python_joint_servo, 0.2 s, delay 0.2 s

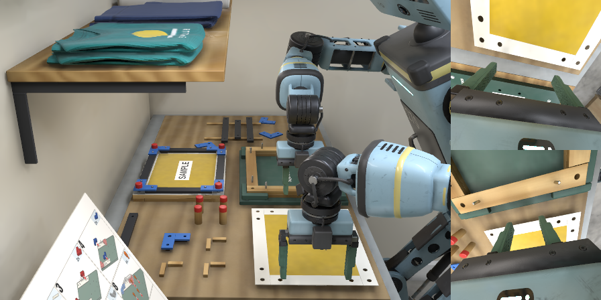R joints 126 -6 -104 85 -81 76 -1, 428 111 74, 0 0 -100, -100 -1 0, 50. L joints 116 80 -94 111 87 -85 -59, 431 448 74, 0 1 -100, -100 0 0, 110. Torso joints 387. Base. Camera 576 1239 655, 3 -92 -39, -100 -3 -1
right.servo_j([2.192, -0.106, -1.815, 1.484, -1.419, 1.324, -0.021])
right.gripper.move(0.050)
left.servo_j([2.032, 1.404, -1.642, 1.934, 1.519, -1.477, -1.035])
left.gripper.move(0.110)
torso.move(0.387)
base.move(0.000, 0.000, 0.000)

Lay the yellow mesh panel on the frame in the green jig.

right.servo_j([2.170, -0.113, -1.846, 1.487, -1.440, 1.293, -0.009])
right.gripper.move(0.077)
left.servo_j([1.995, 1.417, -1.658, 1.954, 1.499, -1.425, -1.025])
left.gripper.move(0.083)
